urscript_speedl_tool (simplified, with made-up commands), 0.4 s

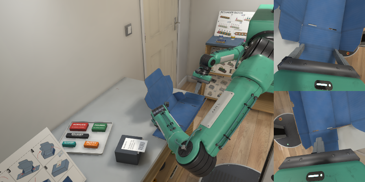R 333 736 1171, -31 93 -19, -82 -16 56, 0. L 116 812 898, 24 89 40, 85 0 -52, 104. Base. Camera 1649, -4 52 86, 100 7 0

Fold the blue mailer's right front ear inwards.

right: speedl(in_tool([-0.072, -0.198, -0.015, 0.33, 0.03, 0.05]), a=5)
right: rq_move(255)
left: speedl(in_tool([0.000, 0.000, 0.000, 0.00, 0.00, 0.00]), a=5)
left: rq_move(14)
set_base([0.000, 0.000, 0.000])
